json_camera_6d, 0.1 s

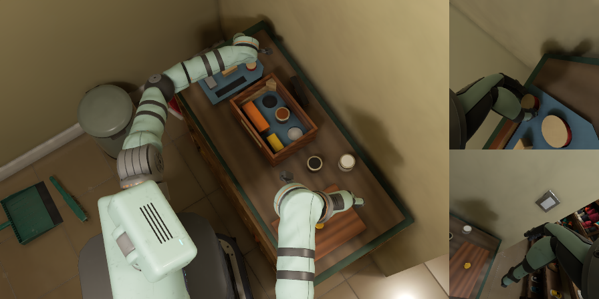R 243 127 1148, 8 31 95, 97 -25 0, 81, tips 13 -10 103, 18 89 104, 3 90 105. L 60 -337 1773, 7 32 94, 28 90 -33, 27, tips 13 -18 104, 18 -58 105, 4 -58 105. Base. Camera 1615, -8 -32 -95
{"right": {"position": [0.243, 0.127, 1.148], "rotation": [-0.233, -0.916, 0.326, 0.969, -0.247, -0.005], "gripper": 0.081, "thumb": [0.013, -0.010, 0.103], "index": [0.018, 0.089, 0.104], "middle": [0.003, 0.090, 0.105]}, "left": {"position": [0.060, -0.337, 1.773], "rotation": [0.957, -0.290, 0.030, 0.283, 0.901, -0.328], "gripper": 0.027, "thumb": [0.013, -0.018, 0.104], "index": [0.018, -0.058, 0.105], "middle": [0.004, -0.058, 0.105]}, "base": [0.000, 0.000, 0.000]}

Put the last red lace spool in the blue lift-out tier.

{"right": {"position": [0.243, 0.127, 1.148], "rotation": [-0.232, -0.917, 0.325, 0.969, -0.247, -0.005], "gripper": 0.081, "thumb": [0.013, -0.010, 0.103], "index": [0.018, 0.089, 0.104], "middle": [0.003, 0.090, 0.105]}, "left": {"position": [0.060, -0.335, 1.777], "rotation": [0.957, -0.290, 0.028, 0.283, 0.902, -0.327], "gripper": 0.012, "thumb": [0.015, -0.036, 0.099], "index": [0.018, -0.047, 0.103], "middle": [0.004, -0.050, 0.103]}, "base": [0.000, 0.000, 0.000]}
